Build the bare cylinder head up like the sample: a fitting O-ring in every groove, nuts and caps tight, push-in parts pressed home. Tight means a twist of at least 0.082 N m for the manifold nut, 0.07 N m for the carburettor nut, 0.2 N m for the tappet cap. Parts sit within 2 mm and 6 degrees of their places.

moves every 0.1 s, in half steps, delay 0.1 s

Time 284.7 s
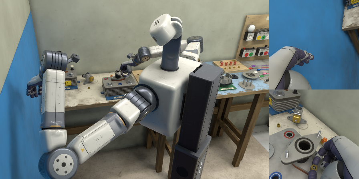C530 R487691617475594478434500575004t518531606i519556608m507544574r490540566l478539559e597632619 L420631455500600500580500440096t515512623i521394624m504394625r487393622l472396602e449640382

R502500498500530500500t503520489i504484488m500500497r500500497
R500500498500536500500t502518490i503483488m500500497r500500497
R500500498500536500500t503519489i502481487m500500497r500500497l500500498e474496510
R500500500500524500500t503519489m500500497r500500497l500500498
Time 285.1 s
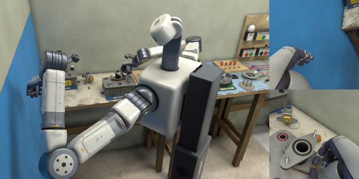C530 R487691617471594483450500587001t517534606i519557608m507544570r490540563l479540556e595632619 L420630454500600500580500440096t515512623i521394624m504394625r487393622l472396602e449640382

Rm500500497r500500497l500501498
R500502500500502500500m500500497r500500497l501501498
hold
Rm500500497r500501498l500501498
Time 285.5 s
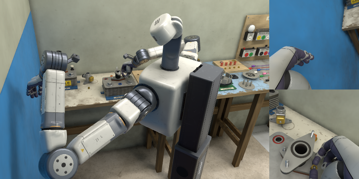C530 R487691617469594486457500590001t516534606i519557609m507544566r490540559l479540554e593632620 L420631454500600500580500440096t515512623i521394624m504394625r487393622l472396602e449641382

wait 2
Rt502510495i502490494
Rt500501500i500499500m500500501r500499501l500499501
Rt500498500i500502500
Rt500495501i499504500
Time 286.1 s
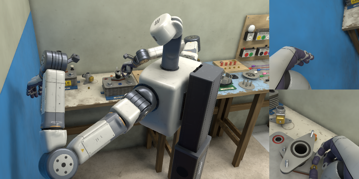C530 R487691617469594486457500590001t517534606i519557609m507544564r490540558l478541552e593632620 L420630454500600500580500440096t515512623i521394624m504394625r487393622l472396602e449641382

Rt500495500i499505500
hold
Rt500501499i499503499m500500504r500500503l500500502
Rt501502500m500500506l500500503
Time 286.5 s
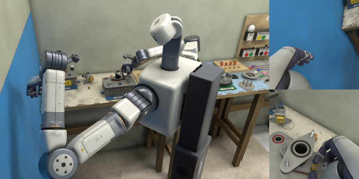C530 R487691617470594485457500590009t516529607i518562609m507544565r490540559l478540553e592632620 L420631455500600500580500440096t515512623i521394624m504394625r487393622l472396602e449641382

Rm500500506r500500503l500500503
Rm500500505r500500502l500500503
Rm500500502r500500502
R500498500m500500502r500500502
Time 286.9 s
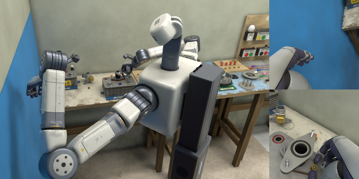C530 R487691617470594485457500590008t517531607i518563608m507544572r490540562l478540556e592632620 L420630455500600500580500440096t515512623i521394624m504394625r487393622l472396602e449641382

Rr500500502l500500501
Rr500501503l501499502
hold
hold
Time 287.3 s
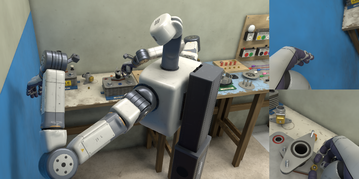C530 R487691617470594485457500590008t517531607i518563608m507544574r490540565l478540558e592632620 L420630455500600500580500440096t515512623i521394624m504394625r487393622l472396602e449641382

R500500500500506500500
R500500500500512500500
R500500500500518500500
R500502500500520500500
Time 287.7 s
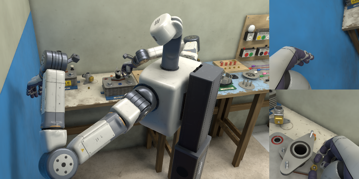C530 R487691617469594487460500592008t517531607i518563608m507544574r490540566l479539559e592632620 L420630455500600500580500440096t515512623i521394624m504394625r487393622l472396602e449641382

R500502500500518500500
R502500500500514500500
R510500502500508500500t500503499i500497499r500500499l500500499
R517500505500504500500t500501500i500499500r499500500l500499500
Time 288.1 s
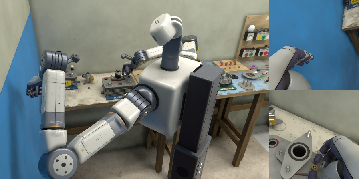C530 R487691617467594490472500596008t517531607i518563608m507544574r490540566l479539559e588632621 L420631455500600500580500440096t515512623i521394624m504394625r487393622l472396602e449641382

R517500517t501503499i501497499r500500499l500500499
R506500525t500499500i500500501r499500500l500500501
R473500514
R449502491e443492514 Le500498500
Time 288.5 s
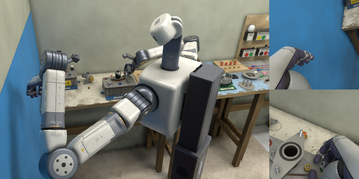C530 R489691620467594491474500596005t518532606i518561607m507544574r490540566l479539559e592632620 L420630454500600500580500440096t515512623i521394624m504394625r487393622l472396602e449641382

R458500462t503500501
R483500446t507499503r501500500
R514500456t513496504
R532498477t514491506
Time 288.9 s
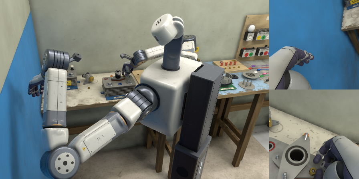C530 R487692618467594491475500597000t508540601i518562608m507544574r490540566l479539560e586631622 L421630456500600500580500440096t515512623i521394624m504394625r487393622l472396602e449641382

R525500521t508495504i500498499
R503500541t500499501i501496498
R468502533t497501500
R447502501t497501499
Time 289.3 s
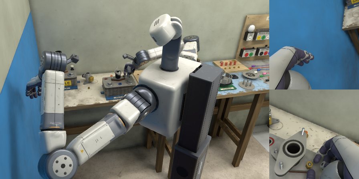C530 R489691619467594491473500596007t520531608i518562608m507544574r490540566l479539560e591632620 L420631454500600501580500440096t515512623i521394624m504394625r487393622l472396602e449641382

R456502472t501505497e445496513
R482502460t506505497e473496505
R527504474e521500497
R559500502t501500500e561504488
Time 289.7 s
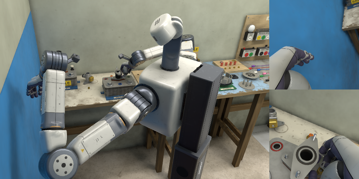C530 R483692614468594491473500596005t517532606i518562608m507544574r490540566l479539560e585632622 L419631455500600500580500440096t515512623i521394624m504394625r487393622l472396602e448641382

R541498533500492500500e559502486
R516504549498486498500t500499500i499496497e536500490
R467498529500480502500e490496500
R442500494500480500500e458496511
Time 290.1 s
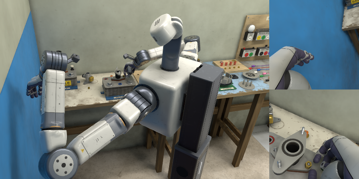C530 R490691619468594489469500595006t518532606i518562608m507544574r490540566l479539560e593632620 L420630454500600501580501440096t515512623i521394624m504394625r487393622l472396602e449641382

R460500461500480500500t502500501e470498507
R491498446500480502500t508498502i500502500
R521498461500478502500t511495504
R535496488500478500500t512493505i500499500
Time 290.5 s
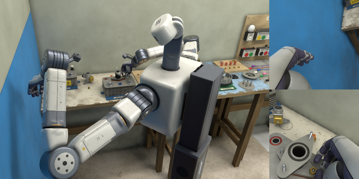C530 R487692618470594485457500590000t507538602i518562607m507544574r490540566l479539560e592631620 L420630456500600500580500440096t515512623i521394624m504394625r487393622l472396602e449641382

R520498528502482498500t505500501i501495499r500500499l500500499
R491502543500482500500t501508497i502489496m500500497r500500497l500500497
R462502520500488500500t501514493i503487493l501500497
R450502483t499499501i499502501m500500501r500500501l500500501
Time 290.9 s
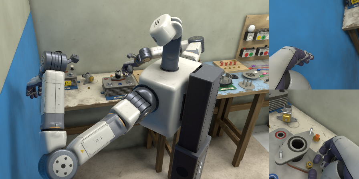C530 R488692620472594480443501582004t517531606i519557606m507544572r490540564l478539558e597632619 L420630454500600501580501440096t515512623i521394624m504394625r487393622l472396602e449641382

R466500460l500500502
R489502456t508501501
R523504486t509501500
R549500521t502501500
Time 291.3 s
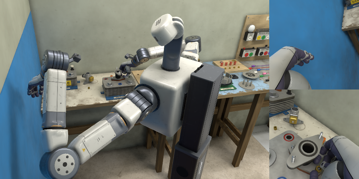C530 R484691614472594480442500581005t516532607i518561607m507544574r490540566l479539559e593632620 L420630455500600500580500440096t515512623i521394624m504394625r487393622l472396602e449640382

R531498542
R505504554500506498500
R479502537500516500500t499500500i500497498e465490512 Le500500500
R455500490500524502500i500499499
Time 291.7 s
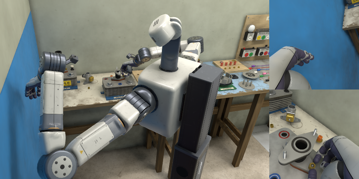C530 R488692620473594480443501582007t517531608i518562608m507544574r490540566l479539559e596632619 L420630454500600501580500440096t515512623i521394624m504394625r487393622l472396602e449640382

R464498461500530500500
R486502453500532500500t507504497
R522504477500534498500t508504497
R551500509500532500500t502501499
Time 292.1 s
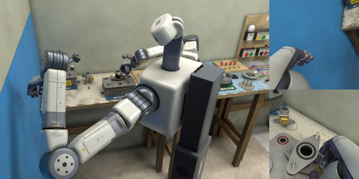C530 R484691614469594485458501591005t516532607i518561607m507544574r490540566l479539559e589631621 L420631454500600500580500440096t515512623i521394624m504394625r487393622l472396602e449640382

R543496534500532502500t500500501i500500501
R526502551500534498500
R495502540500536498500i499497497
R456500509500532500500t499501499i500499499e410494517
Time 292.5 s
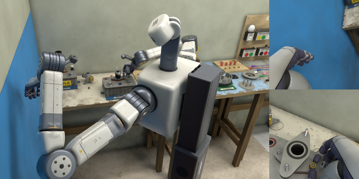C530 R489691618467594492478501597006t518532607i518562609m507544574r490540566l479539559e590632621 L419631454500600501580500440096t515512623i521394624m504394625r487393622l472396602e449641382

R450504483500532500500e404496514
R471502469502530500500t503505496e430494508
R517504472500520498500t503505497
R553498487500506500500t502499500i500502500
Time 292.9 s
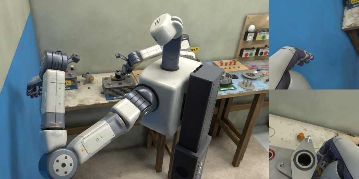C530 R483692616466594499499500600004t516533606i518561608m507544574r490540566l479539559e575631623 L419631455500600500580500440096t515512623i521394624m504394625r487393622l472396602e449641382

R535496508500488500500t501497501
R509504518498478498500t500497501
R485498516500480500500
R486500508
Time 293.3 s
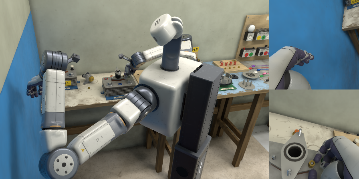C530 R488691616466594498495500600007t518531606i518563608m507544574r490540566l479539559e581631623 L420630454500600500580501440096t515512623i521394624m504394625r487393622l472396602e449640382

hold
hold
hold
hold
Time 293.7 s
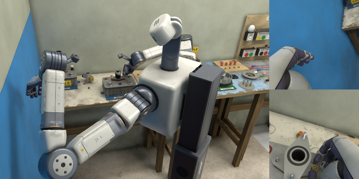C530 R487691617467594497491500600007t518531606i518563608m507544574r490540566l479539559e582631623 L420631454500600500580500440096t515512623i521394624m504394625r487393622l472396602e449641382

R500502500500498500500
R500502500500496500500t500505500i500495500
hold
R500500500500500500500t499503500i500495500
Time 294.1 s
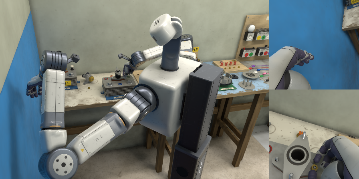C530 R487691617467594496489500599006t518532606i518562608m507544574r490540566l479539559e582631622 L420631455500600500580500440096t515512623i521394624m504394625r487393622l472396602e449640382

R500500502500502500500t500498500i501495500
Ri500497500
R500500502500502500500t501506496i501494496m500500499r500500499l500500499
R500500500500504500500t501515492i502489492m500500497r500500497l501500497
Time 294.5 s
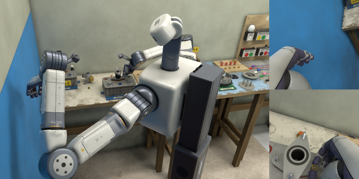C530 R487691617467594496490500599003t518532607i519557608m507544574r490540566l479539559e582631622 L420631455500600500580500440096t515512623i521394624m504394625r487393622l472396602e449640382

R500500498500516500500t502521488i503485489
R500500498500528500500t502519489m500500497r500500497
R500500500500536500500t502520488i503482488m500500497r500500497l501500498
R500500500500536500500m500500497l500500498
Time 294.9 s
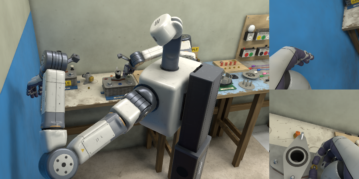C530 R487691617466594500500500600001t518534606i520557608m507544571r491540563l479539557e579632623 L420630454500600500580500440096t515512623i521394624m504394625r487393622l472396602e449640382

R500500500500524500500m500500497r499500497l500500498e467498504
R500502502500512500500t504520488m500500497r499500497l500500498
hold
Rt505520488i503481486m500500497r500501498l500501498
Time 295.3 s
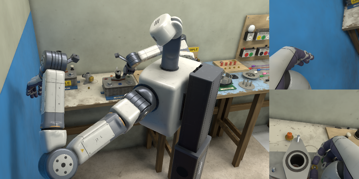C530 R487691617467594506517500599001t516534606i519557609m507544567r490540559l479539554e572632624 L420631454500600500580500440096t515512623i521394624m504394625r487393622l472396602e449641382

hold
hold
R500500502m500501498r500501499l500501499
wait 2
Rt506520488r500501499l500501499
R500500500
hold
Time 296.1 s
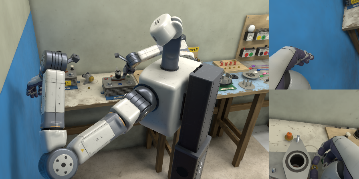C530 R487691617467594506518500598001t516534606i519557609m507545563r490542556l478542551e572632624 L420631454500600500580500440096t515512623i521394624m504394625r487393622l472396602e449641382

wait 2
Rt504514493i502486491r500501500
R500502502t501504498i500495498r500501500
Rt500499500i500501500r500499500
Rt500496501i500504500r500499500
Rt500494501i500505500
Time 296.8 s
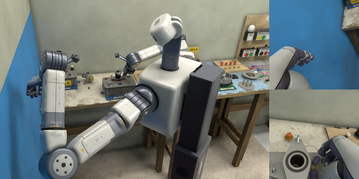C530 R487691617467594506518500598002t515534606i519557609m507545563r490542556l478542551e572632624 L420630454500600500580500440096t515512623i521394624m504394625r487393622l472396602e449641382

hold
R500500500t501499499i500504499m500500502r500500501l500499501
Rt501502499i499502499m500499506r500498503
Rt502502499m500498507r500499506l501498505
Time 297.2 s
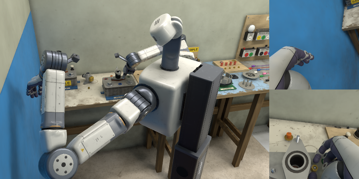C530 R487691617467594506518500598010t516529607i519563608m507545564r490542557l478541551e572632624 L420631455500600500580500440096t515512623i521394624m504394625r487393622l472396602e449641382

Rm500499507l501499503
Rm499500506r500500503l501499506
Rr500500502
Rr500500502l500499504
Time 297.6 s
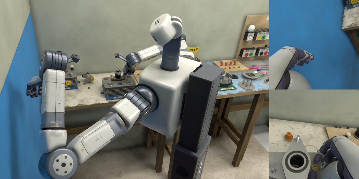C530 R487691617467594506518500598008t517530606i518563608m506543573r490541562l479540557e572632624 L420631455500600500580500440096t515512623i521394624m504394625r487393622l472396602e449641382

Rm500500501l500500502
Rr500500502l500500501
hold
Rr500500502
hold
R500500500500498500500
R500500500500492500500
R500500500500484500500
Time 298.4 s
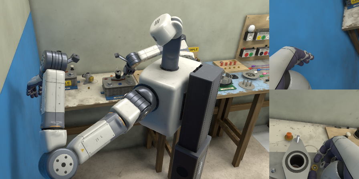C530 R487691617467594506517500598008t517530606i518564608m506543574r490541566l479539559e572632624 L420631455500600500580500440096t515512623i521394624m504394625r487393622l472396602e449641382

R500500500498476498500
R502500502498468498500
R500500502500464500500
R500500502500464502500
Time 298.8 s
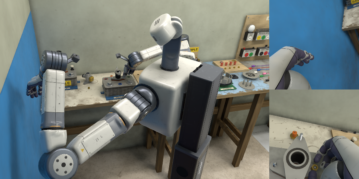C530 R487691617467595499499500600008t517530606i518564608m506543574r490541566l479539559e580632623 L420631455500600500580500440096t515512623i521394624m504394625r487393622l472396602e449641382

R500500500500466502500
R500500500500472502500
R500500500500480502500t500501500i500499500
R506500503500488500500t500502499i500498499
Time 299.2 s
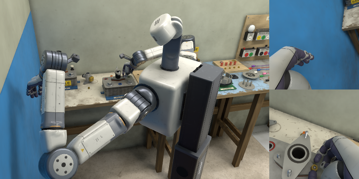C530 R487691617467594492479500598008t517530606i518564608m506543574r490541566l479539559e586632622 L420630455500600500580500440096t515512623i521394624m504394625r487393622l472396602e449641382

R515500505t501505498i501495498m500500498r500500498l500500498
R516500513t500502499i500498499m500501500r500500499l501500500
R512500524t501505498i501495498m500500498r500500498l500500498
R488500520t500499501i500502501m500500502r500500501l500500501
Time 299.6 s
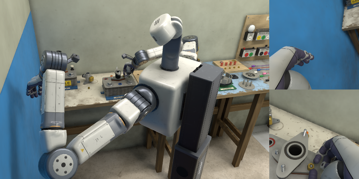C530 R489691618468594491473500596004t518533605i518560607m506543573r490541565l479539558e590632621 L420631454500600500580500440096t515512623i521394624m504394625r487393622l472396602e449641382

R455500502i499502501e453494514
R451502475e443494514
R470502450e458498511
R501504449t511496505e493502503
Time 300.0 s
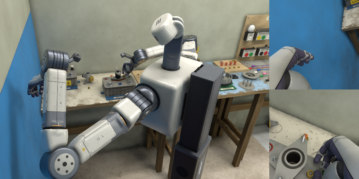C530 R486691620468594491474500597002t508535602i518562607m506543574r490541566l478539559e587631622 L421630455499600500580501440096t515512623i521394624m504394625r487393622l472396602e448641382

R528504466t513491507e532504493
R529502499t514489508e540502491
R514502535t504496502e525500494
R481502539t498501499i500497499e487496504
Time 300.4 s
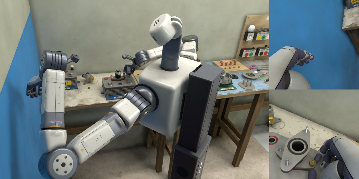C530 R489691615468594491473500596007t520531607i518564608m506543575r490541566l478539559e591632621 L419631454500600500580500440096t515512623i521394624m504394625r487393622l472396602e449641382

R451502516i500499500e447496513
R448500483t499503498e441496514
R466500460t505505498
R504502466t508505498
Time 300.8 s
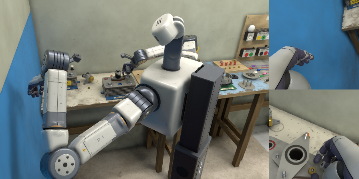C530 R486691618468594490473501596009t511529608i518562608m506543575r490541566l478539559e586631622 L421630454499600501580501440096t515512623i521394624m504394625r487393622l472396602e449641382

R549502488t502502499
R553498523500496502500t500499500
R530502550500490500500
R503504551500488498500i499497497
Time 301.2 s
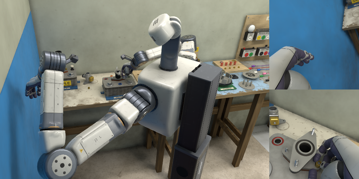C530 R486691614467594489470500595005t518533606i519564610m506543575r490541566l478539559e589632621 L419631454500600501580500440096t515512623i521394624m504394625r487393622l472396602e449641382

R459498513500482502500i500499499
R451500475500480500500
R471502454500480500500t505501499i500502500
R507502469502480500500t507501498
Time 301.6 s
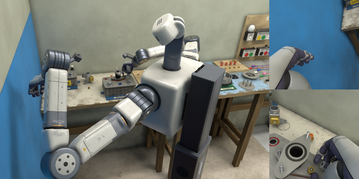C530 R486691618469594486460501592008t512530608i518562608m506543575r490541566l478539559e590632621 L421630455499600500580501440096t515512623i521394624m504394625r487393622l472396602e449641382

R548500502500480500500t502501499i500499500
R545498532500480502500t500502499i500497499m500500499
R510500546500482500500t500507498i501491496m500500497r500500498l500500498
R469500529500486500500t500511495i502489494r500500497l501500497
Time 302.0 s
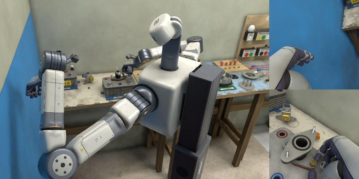C530 R490691616471594482447500585007t518532606i518564608m506543574r490541566l478539559e598632618 L420630454500600500580500440096t515512623i521394624m504394625r487393622l472396602e449641382

R442500494t501512495i502490495m500500497e448492519
R460500463t499494502i499503502m500500502r500500502l500500502e455494517
R491500446t504491507i499507505r499500502l500500502e483498507
R528506468t502489507i498507504e523504494
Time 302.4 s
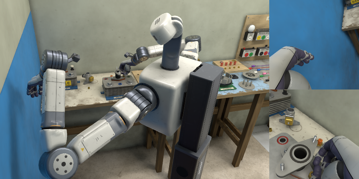C530 R483691617472594480442500582000t517541601i519556605m506543572r491540565l479539558e592631620 L420630455500600500580500440096t515512623i521394624m504394625r487393622l472396602e448641382

R552502505r500500501l500500501e554504483
R539500535t500499500
R513504553i500497498
R492504547500512498500i500497497
